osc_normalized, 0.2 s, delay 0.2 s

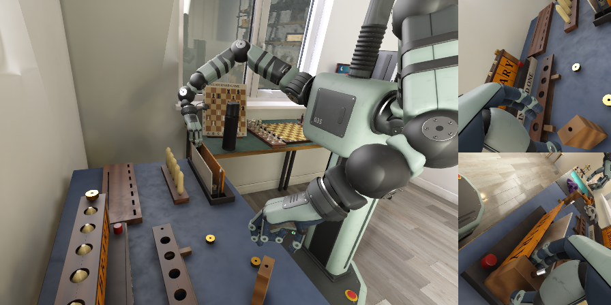R 452 -336 95, -4 0 -100, 2 100 0, 33, tips 13 17 105, 19 62 106, 4 63 105, -8 33 56. L 500 276 163, 1 0 -100, -72 69 0, 41, tips 13 -12 105, 20 -65 106, 5 -66 105, -8 -34 56. Base. Camera 729 503 463, -42 -81 -41, -90 42 10

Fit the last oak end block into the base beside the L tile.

[0.003, -0.001, 0.046, 0.000, 0.000, 0.000, 0.18, 0.000, 0.000, 0.000, 0.005, -0.008, 0.001, 0.006, -0.005, 0.000, 0.000, 0.000, 0.000, 0.001, -0.003, -0.056, 0.001, 0.003, -0.009, 0.16, -0.003, 0.038, 0.009, 0.002, -0.028, 0.002, 0.000, -0.018, 0.006, 0.000, 0.003, 0.008, 0.000, 0.000, 0.000]
